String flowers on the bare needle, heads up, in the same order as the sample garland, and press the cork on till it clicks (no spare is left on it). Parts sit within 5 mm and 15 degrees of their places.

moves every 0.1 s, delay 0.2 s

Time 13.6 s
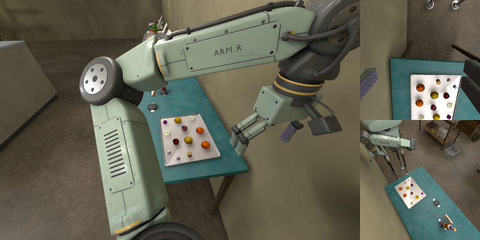C540 R551564305500600500402500478120e467532316 E488540

hold
E508502
E529508
E560517
E593526
E621534
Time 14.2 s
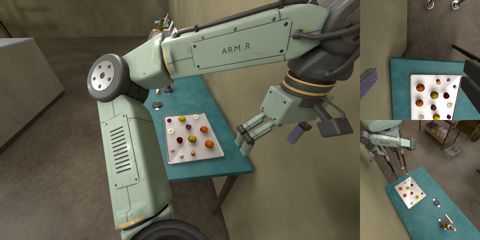C542 R559563299500600500401500488119e476532320 E494542

E640539
E650542
E650541
E636538
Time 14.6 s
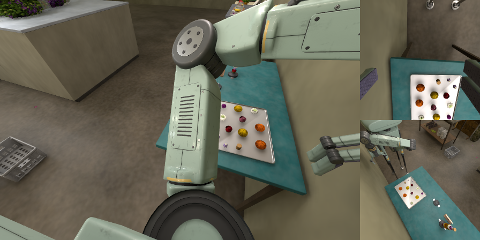C551 R588560261500600500410500543119e528528322 E526551

E613531
E580522
E545512
hold
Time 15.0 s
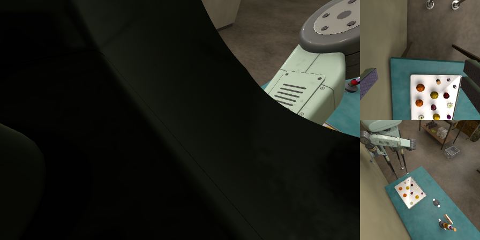C559 R591558216500600500444500583119e571526299 E556559

hold
hold
hold
hold
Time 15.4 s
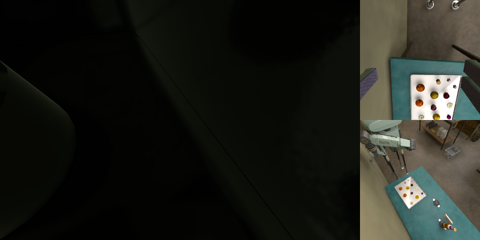C560 R590557210500600500450500586119e575526294 E560560

hold
E500496
E500477
E500448
E500424
E500419
E500437
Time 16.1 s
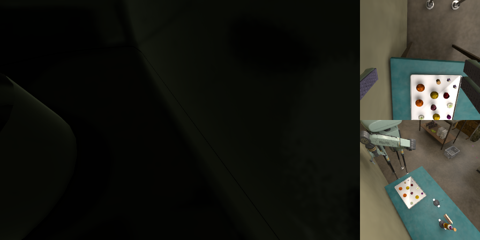C553 R590559208500600500449500586119e575528292 E560553

hold
hold
hold
hold
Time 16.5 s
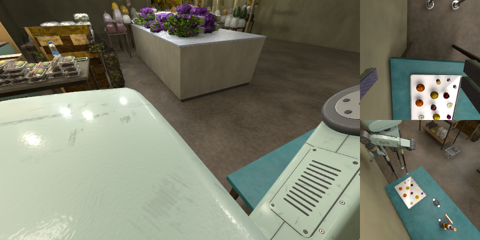C538 R590565205500600500449500586119e575533289 E560538

hold
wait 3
B500502499
B500504497
B501505496
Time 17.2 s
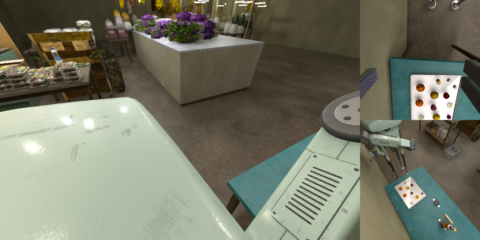C538 R590565205500600500449500586119e575533289 E560538

B501507495
B501508493
B501510492
B502512491
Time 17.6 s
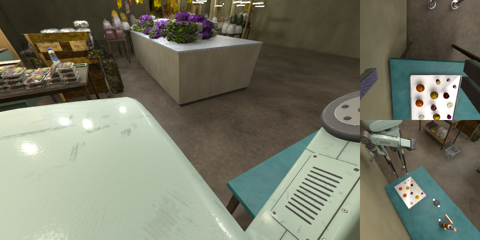C538 R590565205500600500449500586120e575533289 E560538

B502514489
B502516488
B502517487
B502518486
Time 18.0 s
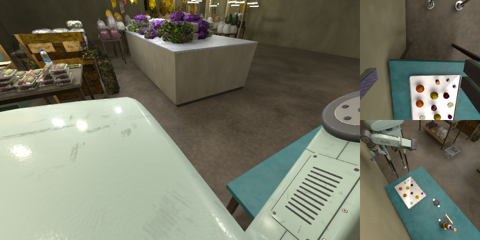C538 R590565205500600500449500586119e575533289 E560538

B502520484
B503522483
B503523482
B503524482
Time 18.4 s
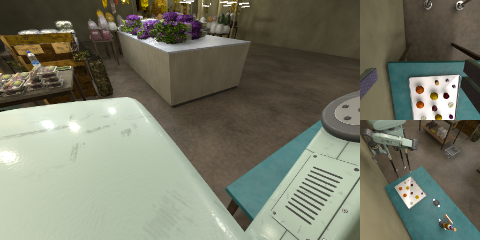C538 R590565205500600500449500586120e575533289 E560538

B504525480
B504528478
B504529477
B504530477
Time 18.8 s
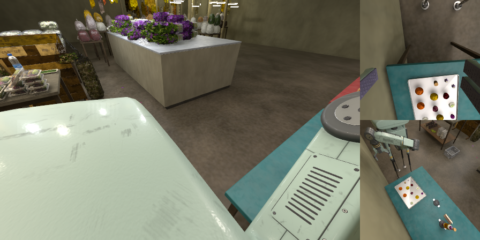C538 R590565205500600500449500586119e575533289 E560538

B504531476
B505533474
B505534473
B505535473
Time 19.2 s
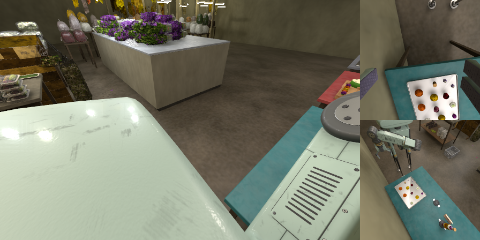C538 R590565205500600500449500586120e575533289 E560538

B505536472
B505537471
B505538471
B506540469
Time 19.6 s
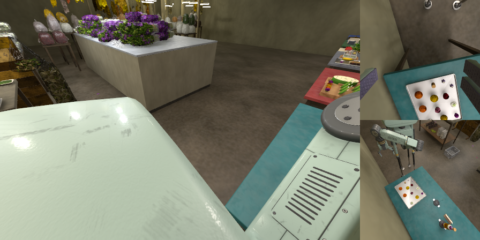C538 R590565205500600500449500586119e575533289 E560538

B506540469
B506540469
B506542467
B506543467
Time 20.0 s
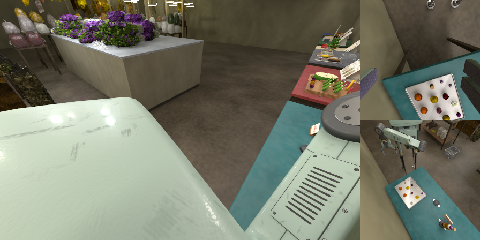C538 R590565205500600500449500586120e575533289 E560538

B506543467
B506543466
B507545464
B507545465
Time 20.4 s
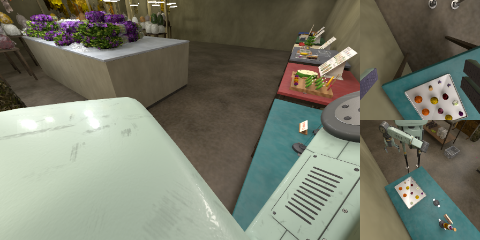C538 R590565205500600500449500586120e575533289 E560538

B506545466
B506545465
B507546464
B507546464
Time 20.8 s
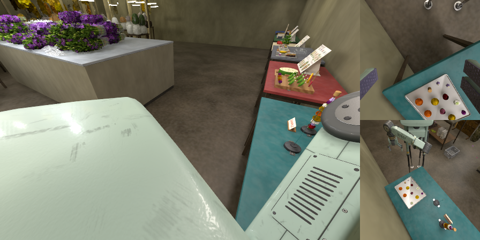C538 R590565205500600500449500586120e575533289 E560538

B507546464
B507547464
B507547464
B507547463
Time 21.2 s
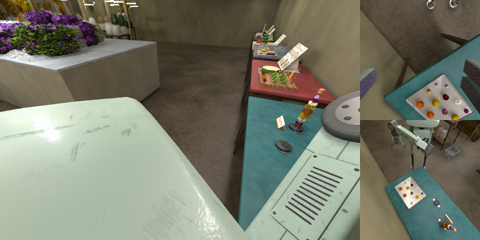C538 R590565205500600500449500586120e575533289 E560538

B507547463
B507547463
B507547463
B507546464
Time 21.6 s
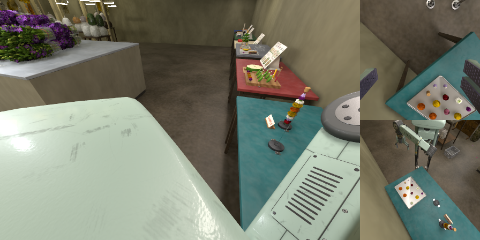C538 R590565205500600500449500586120e575533289 E560538

B507545465
B507545465
B507546464
B506545465
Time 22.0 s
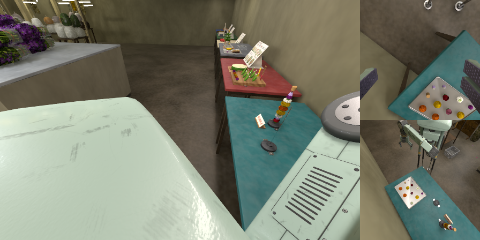C538 R590565205500600500449500586120e575533289 E560538

B506544466
B506544466
B506543467
B506542467
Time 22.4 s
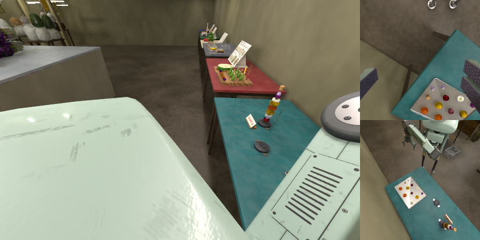C538 R590565205500600500449500586120e575533289 E560538

B506541468
B506541468
B506540469
B506540469
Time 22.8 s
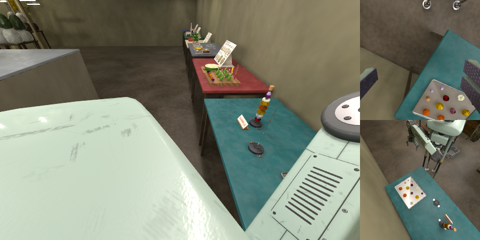C538 R590565205500600500449500586119e575533289 E560538

B505537471
B505537471
B505535473
B505534473
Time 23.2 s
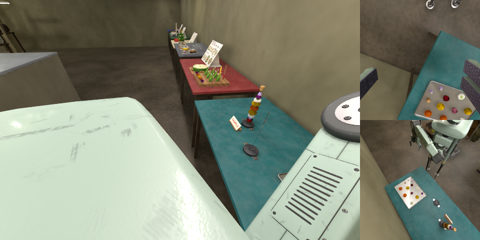C538 R590565205500600500449500586120e575533289 E560538

B505534473
B505533475
B504532476
B504529477
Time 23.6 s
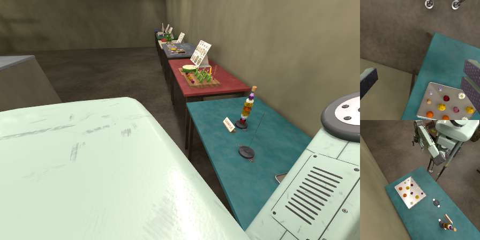C538 R590565205500600500449500586120e575533289 E560538

B504528478
B504527479
B503526480
B503524481
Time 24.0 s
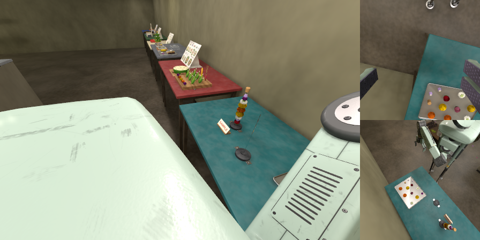C538 R590565205500600500449500586120e575533289 E560538

B503522483
B503521484
B502520485
B502518486
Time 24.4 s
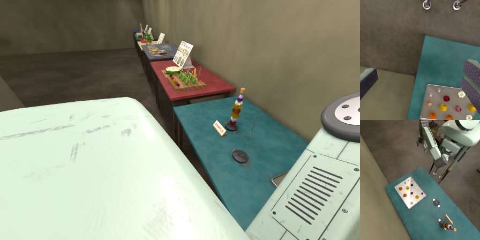C538 R590565205500600500449500586119e575533289 E560538

B502517487
B502515488
B502513489
B502511491
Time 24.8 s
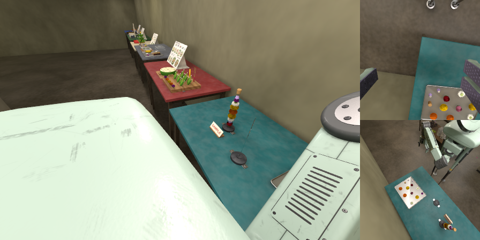C538 R590565205500600500449500586120e575533289 E560538

B501510493
B501508494
B501506495
B500505496
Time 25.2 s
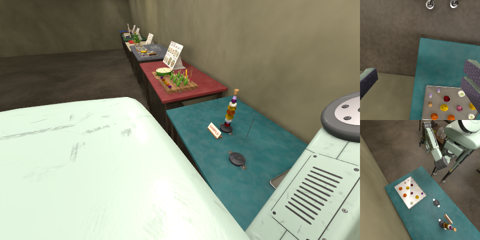C538 R590565205500600500449500586120e575533289 E560538

hold
hold
hold
hold
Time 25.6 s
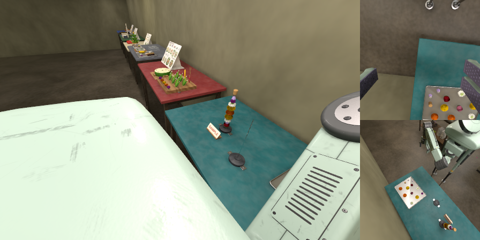C538 R590565205500600500449500586120e575533289 E560538

hold
hold
E487500
E461501
E426502
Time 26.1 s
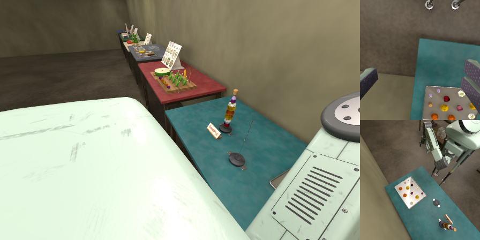C538 R590565205500600500449500586120e575533289 E560538

E395503
E374503
E367504
E375503
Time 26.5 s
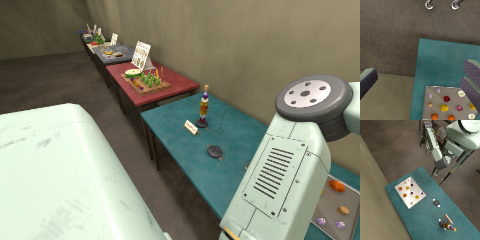C538 R593565234500600500424500566120e552533309 E542538

E399503
E433502
hold
hold
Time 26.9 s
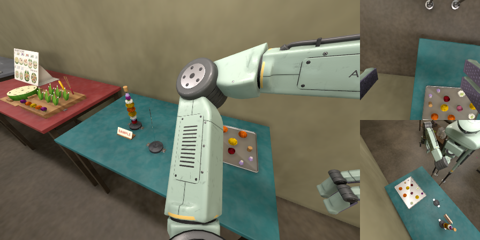C539 R578564278500600500402500520120e506533323 E512539

hold
hold
hold
hold
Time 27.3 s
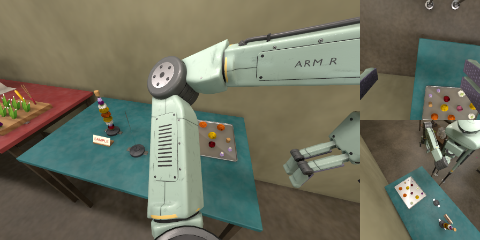C539 R574564284500600500401500512120e498533323 E508539

R496509512502500500460
R492519526504500499460
R488527537506499499460
R486531542507499499460
R485532543508499500460
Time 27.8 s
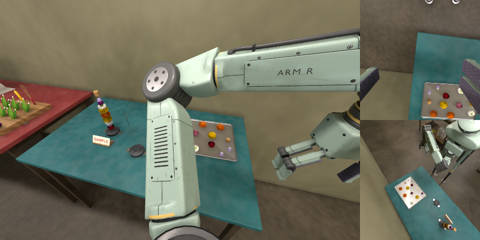C539 R571571293501600505401500512109e492538325 E508539

R486531543508499500460
R486532544508499499460
R485533545508499499468e467512495
R486532543508499499500e467501489
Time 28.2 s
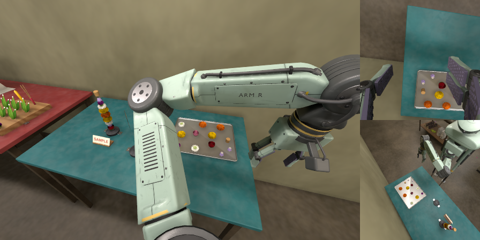C539 R564586312502599516401500510074e480549327 E508539

R485532544509499499500e472505490
R486532544508499499500
R486533545508499499500
R486532544508499499500
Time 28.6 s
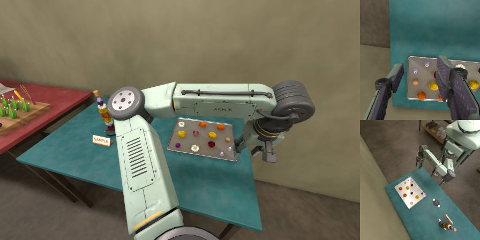C539 R558600331502596527400500509051e468553324 E508539

R486532544508499499500
R486532544508499499500e483516495
R486531543509499499500e485522496
R486531543509499499500e487527497
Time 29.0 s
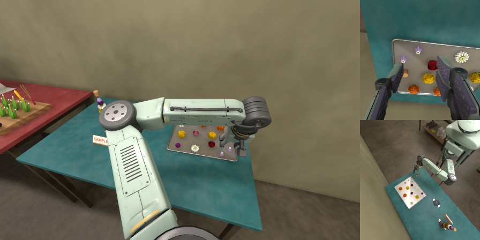C539 R552614350503593538400500507051e460562322 E508539

R487532543508499499500e489524497
R489526536506500499500
R492519527505500499500
R496509514
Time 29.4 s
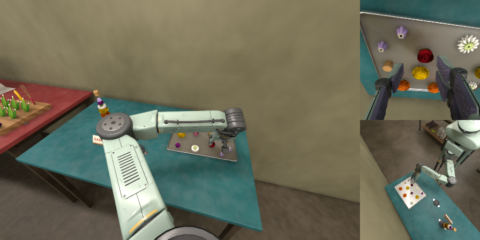C539 R546627368503588547400500507051e455572321 E508539

R498503505
R500500500501500500500
hold
hold
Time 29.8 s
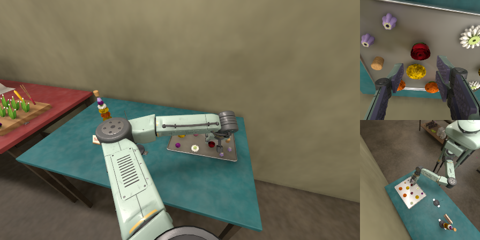C539 R544630371504587550400500507051e454574321 E508539

R500510505
R500519509
R499522507e502509502
R500518503
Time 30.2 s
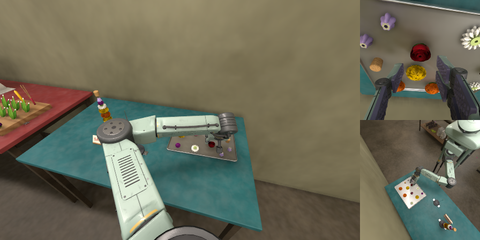C539 R544634373503587550400500507051e455576321 E508539

R500514500
R500510500
R500505500
hold
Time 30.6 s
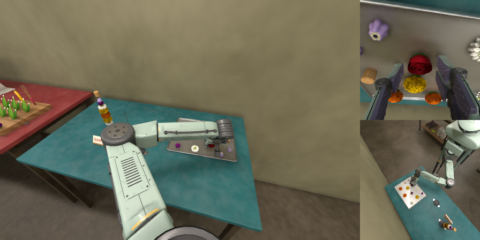C539 R544641374503587550400500506051e455580321 E508539

hold
R500500500500500500482
hold
hold
hold
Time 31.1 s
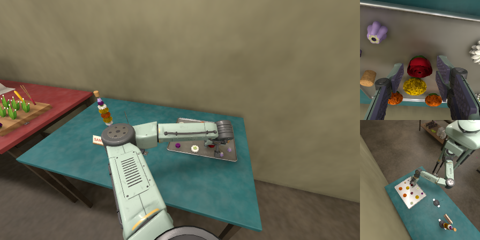C539 R544641374503587550400500506047e455580321 E508539

hold
hold
hold
hold
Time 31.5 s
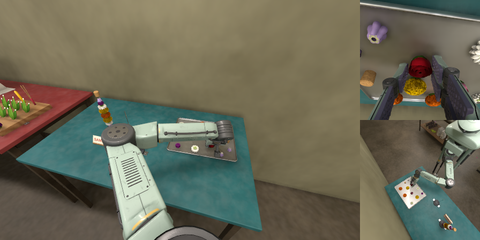C539 R544641374503587550400500506035e455580321 E508539

hold
R500500500500500500497
R500500500500500500496
R500500500500500500509
R500500500500500500490
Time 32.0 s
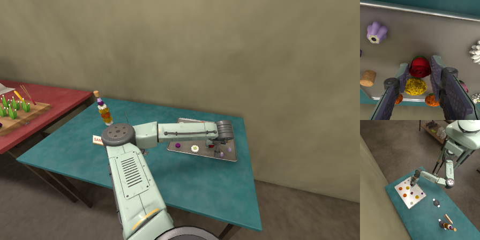C539 R544641374503587550400500506033e455580321 E508539

hold
hold
R500500500500500500510
hold
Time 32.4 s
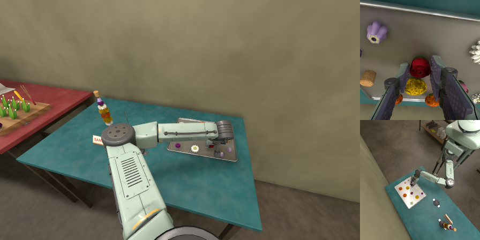C539 R544641374503587550400500506032e455580321 E508539

hold
R500500500500500500495
hold
hold
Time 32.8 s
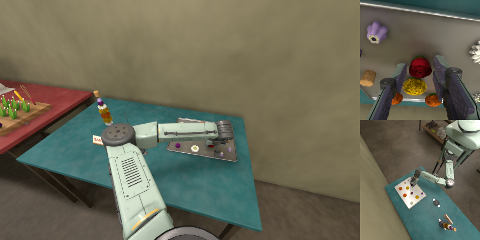C539 R544641374503587550400500506042e455580321 E508539

hold
hold
hold
hold
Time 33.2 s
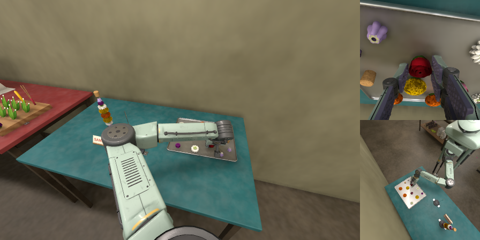C539 R544641374503587550400500506034e455580321 E508539

hold
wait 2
R499486500
R496471500e497483498
R488460500500498500500e491478493
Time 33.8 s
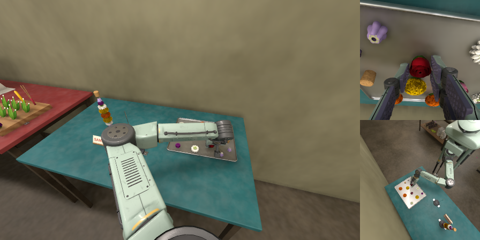C539 R544641374503587550400500506033e455579321 E508539

R479457500500496500500e486476488
R469461501500495500500
R462464501500495500500
R460466501499494500500
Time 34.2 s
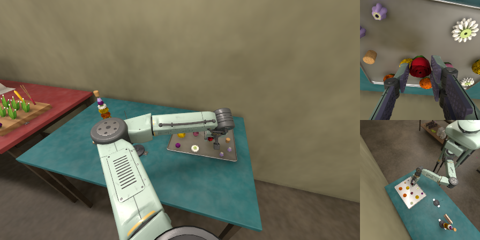C539 R538623374502586550400500503033e449569316 E508539

R460467501499494501500e479484477
R459467501500494501500e479483475
R459467500500494500500e480485474
R460467501500494500500
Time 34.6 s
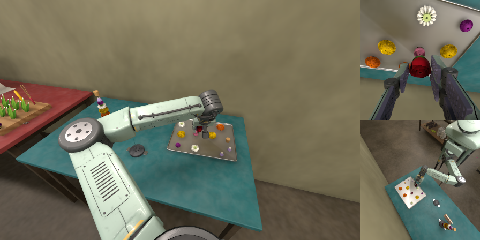C539 R520608374497587550400500494033e438563305 E508539

R459466501500494500500
R459467501500494500500
R460468501500494501500e489487478
R459467501500494501500e491486479
